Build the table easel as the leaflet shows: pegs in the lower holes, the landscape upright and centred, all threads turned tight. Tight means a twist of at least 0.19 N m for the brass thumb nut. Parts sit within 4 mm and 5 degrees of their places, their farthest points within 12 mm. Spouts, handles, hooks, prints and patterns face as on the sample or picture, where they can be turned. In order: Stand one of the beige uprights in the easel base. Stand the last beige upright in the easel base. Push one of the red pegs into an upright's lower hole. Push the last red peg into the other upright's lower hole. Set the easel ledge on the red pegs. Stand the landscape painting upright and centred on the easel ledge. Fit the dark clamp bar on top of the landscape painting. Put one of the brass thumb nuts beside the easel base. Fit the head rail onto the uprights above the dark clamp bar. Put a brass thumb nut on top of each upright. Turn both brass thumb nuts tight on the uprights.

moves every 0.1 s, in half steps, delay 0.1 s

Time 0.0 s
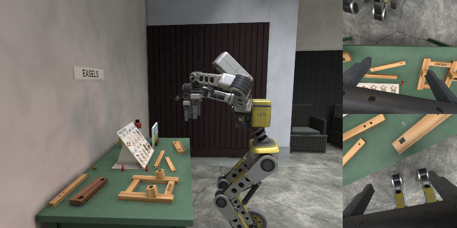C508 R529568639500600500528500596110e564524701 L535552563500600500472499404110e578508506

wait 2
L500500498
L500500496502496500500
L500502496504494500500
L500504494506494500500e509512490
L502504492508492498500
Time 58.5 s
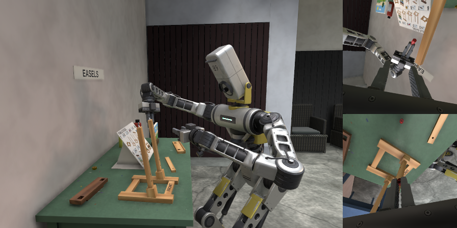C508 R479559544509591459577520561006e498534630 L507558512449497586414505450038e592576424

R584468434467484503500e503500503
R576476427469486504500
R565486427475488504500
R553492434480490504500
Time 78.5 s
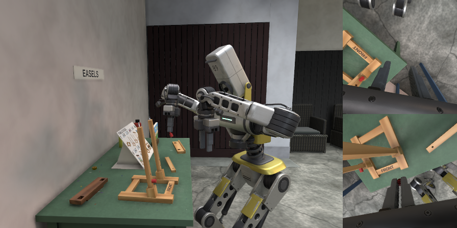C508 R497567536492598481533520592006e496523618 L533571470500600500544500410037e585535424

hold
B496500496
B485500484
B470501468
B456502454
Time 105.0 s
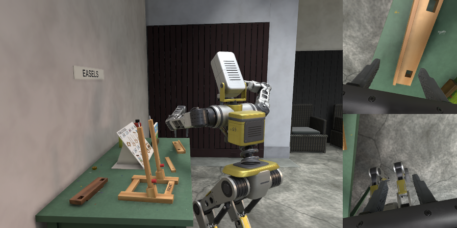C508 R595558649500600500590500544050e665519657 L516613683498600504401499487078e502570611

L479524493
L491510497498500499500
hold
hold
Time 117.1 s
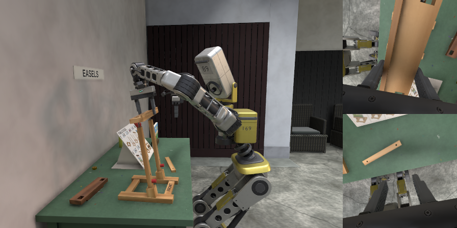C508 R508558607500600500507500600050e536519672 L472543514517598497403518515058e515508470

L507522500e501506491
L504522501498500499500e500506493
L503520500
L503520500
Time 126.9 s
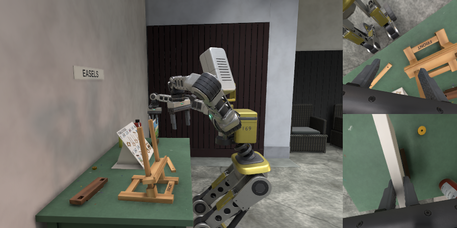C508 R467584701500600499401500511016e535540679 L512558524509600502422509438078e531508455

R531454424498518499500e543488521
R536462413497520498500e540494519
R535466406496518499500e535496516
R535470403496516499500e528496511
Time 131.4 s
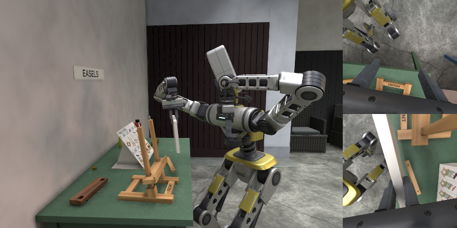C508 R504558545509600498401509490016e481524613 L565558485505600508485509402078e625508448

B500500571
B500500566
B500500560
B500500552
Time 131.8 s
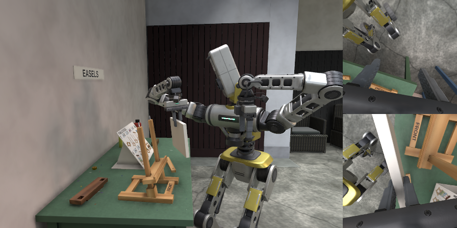C508 R509558528509600500405509470016e472524589 L580558481504600509505509401078e647508457

B500500544
B500500536
B500500528
B500500518
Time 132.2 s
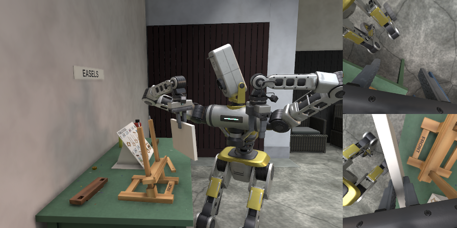C508 R514558518509600501409509459016e470524575 L590558480503600509517509402078e659508464

R500498502 L498500500500502500500 B500500508
hold
hold
hold
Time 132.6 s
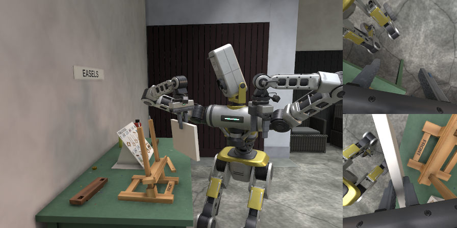C508 R514558518509600501410509458016e469524574 L590558480503600509517509402078e660508465

hold
R492500497500504500500
R480500494500510498500
R461498489502520496500
R445498482502528496500
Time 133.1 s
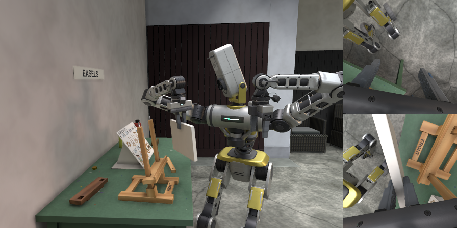C508 R509558516511599501407510466016e469525575 L590558480503600509517509402078e660508465

R428496472502538496500
R418496467502544494500
R415498465502544494500
R415502463502540494500
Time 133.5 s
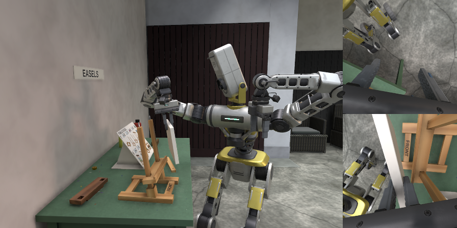C508 R492558509515599499401515496016e468528576 L590558480503600509517509402078e660508465

R426508468500532496500e500500494
R440512475500522498500
R459508485500512500500
R477508492500506500500
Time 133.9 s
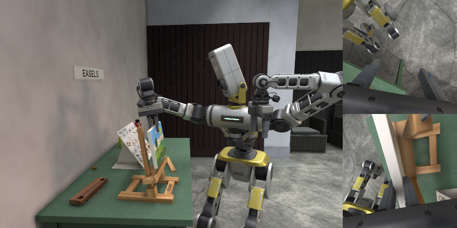C508 R479561504517599497402517514016e468529574 L590558480503600509517509402078e660508465

hold
R498500500
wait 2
R500500500
R498502500
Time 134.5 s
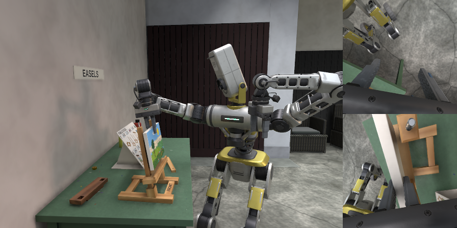C508 R478561504517599497403517515016e468529574 L590558480503600509517509402078e660508465

R496508500
R496514502
R496518502
R496520502
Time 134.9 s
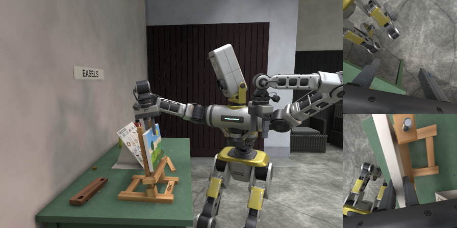C508 R477564504517599497403517515016e467531575 L590558480503600509517509402078e660508465

R500518500
R502516500
R500514500
R500512500
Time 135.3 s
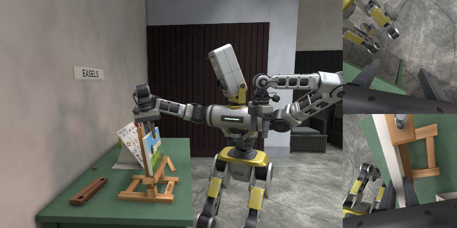C508 R477568504517599497403517515016e467532575 L590558480503600509517509402078e660508465

R500506500
R500502500502500498500
hold
R500500500500500500500
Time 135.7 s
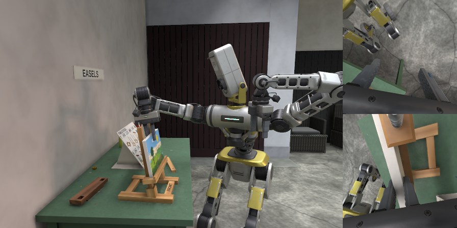C508 R477570504517598497403518515016e466533575 L590558480503600509517509402078e660508465

hold
hold
R500502500500500500524
hold
hold
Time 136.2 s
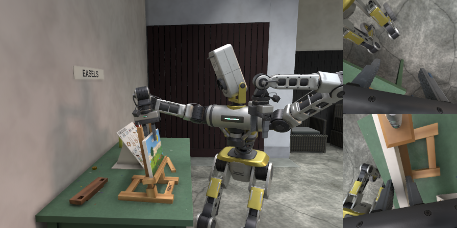C508 R477570504517598497403518515040e466533575 L590558480503600509517509402078e660508465

hold
R500498500
R500490500
R498480502
R492464503500508500500
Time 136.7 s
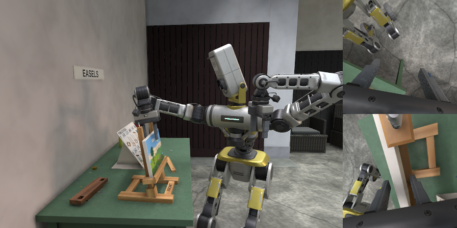C508 R476567504517598497403518516040e467532575 L590558480503600509517509402078e660508465

R488454503502518500500
R486454505502532502500
R481462509502548502500e505480512
R477476512502562500500e504486522
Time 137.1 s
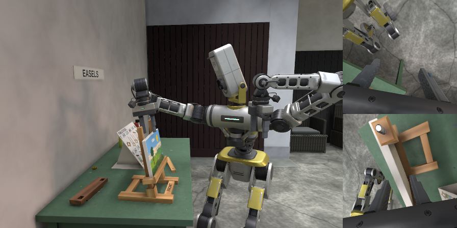C508 R473558505515599494409516538040e468528576 L590558480503600509517509402078e660508465

R473490516502570500500e502494528
R464500519502574500500
R460504521502576500536
R454510524500576498500
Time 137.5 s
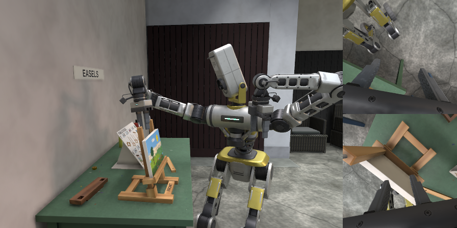C508 R466557509510599488443515581042e468529582 L590558480503600509517509402078e660508465

R450514528500576498500
R443516531498576496500
R439518533498574496500
R435522535496574496500e503512538
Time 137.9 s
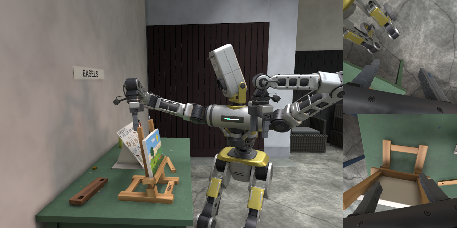C508 R453561516505598483496517598076e467533590 L590558480502600509517509402078e660508465

R433524537497576494500e503514536
R431526538495576492500
R428530540495574492500
R426532544495574492500
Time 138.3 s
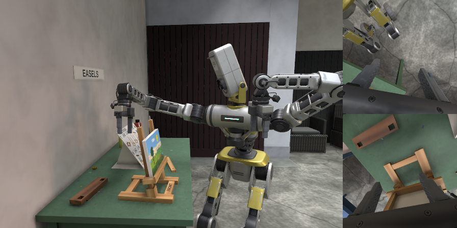C508 R438567524500598478551519584076e468537598 L590558480502600509517509402078e660508465

R424532544493574491500
R424534544493574491500
R424534546491574489500
R424534548489574489500
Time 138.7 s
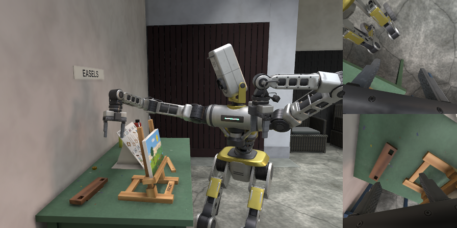C508 R419575535493596474592516535076e468541602 L590558480502600509517509402078e660508465

R426534548489574489500
R428536548489574487500
R430534548487572487500
R438530543489564487500
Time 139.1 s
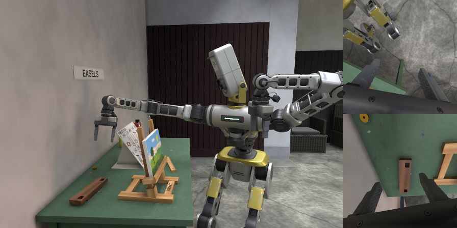C508 R405582545488595471599508486076e469544603 L590558480502600509517509402078e660508465

R451524536489554489500e500494496
R466516523493538493500e498496496
R481508516496522498500e500502500
R491506507498510498500
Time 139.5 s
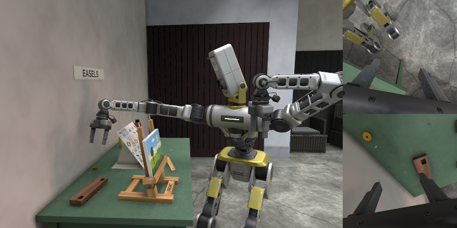C508 R398586551485594470590501457076e468544602 L590558480502600509517509402078e660508465

hold
hold
hold
B500500505
B500500518
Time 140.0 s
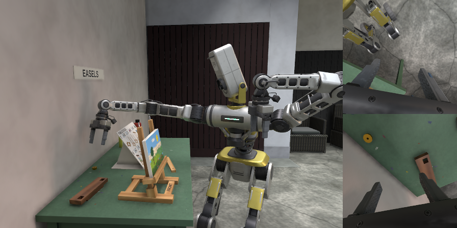C508 R397586551485594469589500455076e468544602 L590558480503600509517509402078e660508465

R500500498 B499500536
R500500496 B498500551
R503500496 L502500500 B498500557
L502500500 B499500555
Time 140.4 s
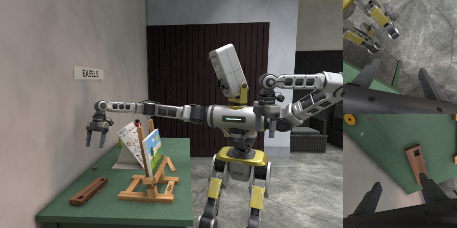C508 R400586528489594468594500467076e464544585 L600558481501600509529509405078e673508476

R500500500 B499500546
B499500531
hold
R498500506 L498500499
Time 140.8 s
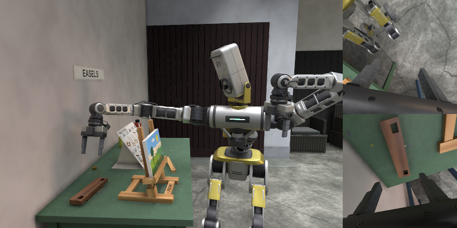C508 R406586505493594467598500478076e462543572 L610558483500600509540509409078e681508485

hold
hold
L500500500
hold
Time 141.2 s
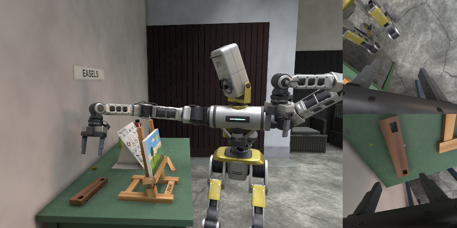C508 R405586506493594467598500478076e462544573 L609558483500600509540509409078e681508484

hold
R500510500
R501524498
R499544497
R499564496
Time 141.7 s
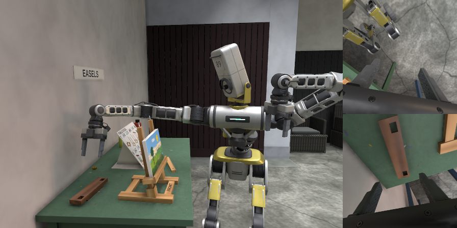C508 R405591506493594467598500478076e462545573 L609558483500600509540509409078e681508484

R498584493
R498594493500498500500
R498588493
R499572496
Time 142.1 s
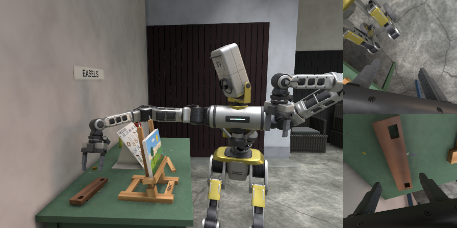C508 R405610504493594467598500479076e462549571 L609558483500600509540509409078e681508484

R501550496
R499530497
R498512499
hold
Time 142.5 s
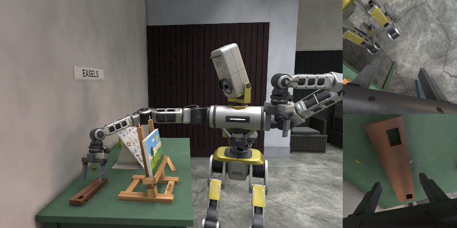C508 R405618504493594467598500479076e461551569 L609558483500600509540509409078e681508484

hold
R500500500
R501502498
R501506498
R499512496
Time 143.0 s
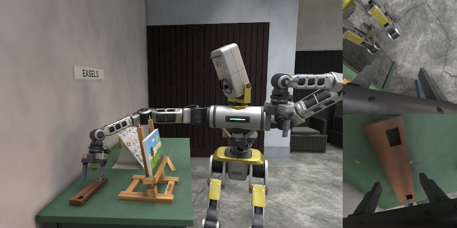C508 R405618504493594467598500479076e461551569 L609558483500600509540509409078e681508484

R499522491
R497532489
R498536487
R496536486
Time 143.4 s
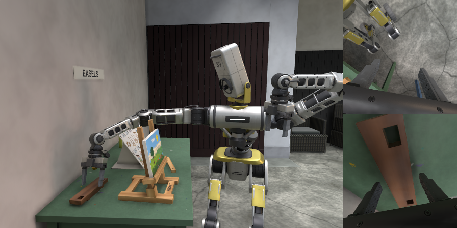C508 R404625501493594467598500479076e461553564 L609558483500600509540509409078e681508484

R497526491e501506477
R499516496500500500460
R499506497500500500460
R500502500500500500460
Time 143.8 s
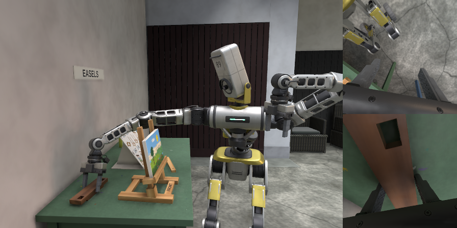C508 R404628500493594467598500479055e462555561 L610558483500600509540509409078e681508484

R500502500500500500490
R500502500500500500490
R500502500500500500490
R500498500
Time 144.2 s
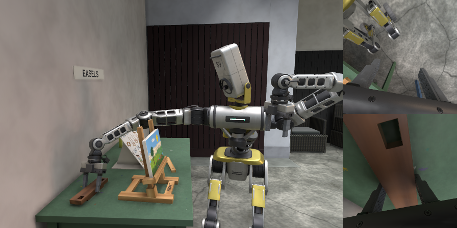C508 R404629500492594467598500479055e462554561 L609558483500600509540509409078e681508484

R500490500
R500476500
R501452496500498500500
R503432492499496502500
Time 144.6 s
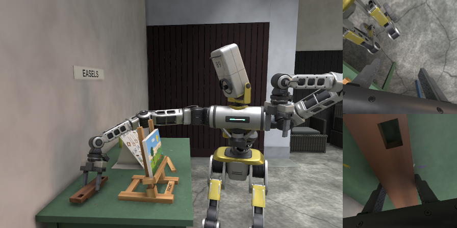C508 R404623500493594467598500479055e462553562 L609558483500600510540509409078e681508484

R502416488501492504500
R503406484501486504500
R508398477500482506500
R511396474501482509500e501466492
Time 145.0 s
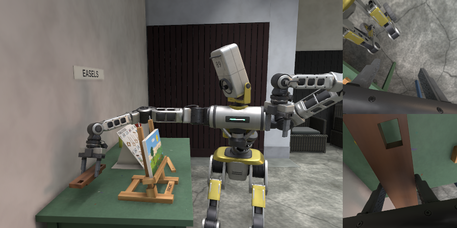C508 R405604496493594467599504489055e462547564 L609558483500600510540509409078e681508484

R514394475501480509500e502460488
R516394476502478507500
R520396477502476507500
R527396477501474509500
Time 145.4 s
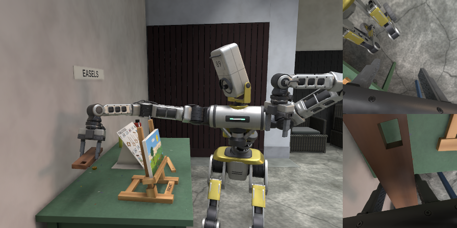C508 R409581491493594467599510505055e463539560 L609558483500600510540509409078e681508484

R530398480503474509500
R535398482503472509500
R544402483503470509500e514456484
R549404485504468512500e516454489
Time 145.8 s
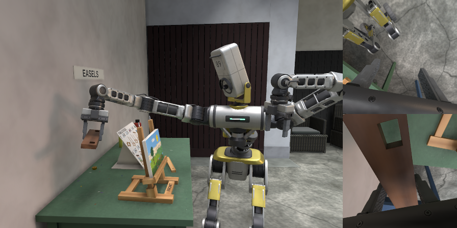C508 R416559487493594467595517527055e465530557 L609558483500600510540509409078e681508484

R557408487504466512500e516458490
R564414490505464510500e516464495
R573422495505462510500e513468500
R581428497505460510500e511470504
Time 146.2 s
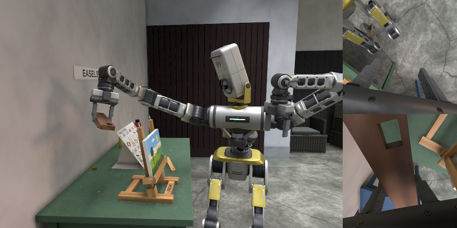C508 R430540485493595469582523552055e468522556 L609558483500600510540509409078e681508484

R588440502507456511500e510476508
R596450504507454511500e507480511
R600462510507452511500e506486515
R603472513508450509500e504490514
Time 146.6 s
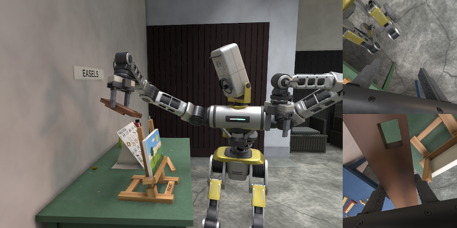C508 R451529486495596472557526578055e470517558 L609558483500600510540509409078e681508484

R606486516510450509500e503494511
R608496519510448509500e501498511
R607506521508446509500e499500508
R605516520508446507500e498500506
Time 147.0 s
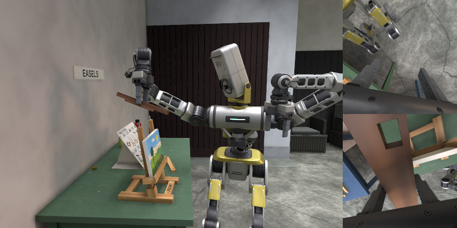C508 R474527490497597477520523595055e470517561 L609558483500600510540509409078e681508484

R604526522510444508500e499500502
R604534522510442508500
R602540523511440506500
R598546522511438506500
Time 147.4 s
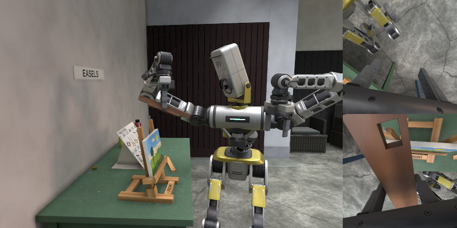C508 R497534495499599483476516596055e470517560 L609558483500600510540509409078e681508484

R594552521511434506500
R588558521511432504500
R580562518512430502500e505500472
R573562516513428504500e508498465
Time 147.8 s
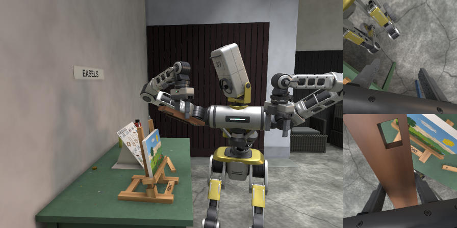C508 R516547499501600492431506572055e471517555 L609558483500600509540509409078e681508484

R561556512511434504500e508500463
R546548507510444501500
R528532505508460501500
R516518503504476499500
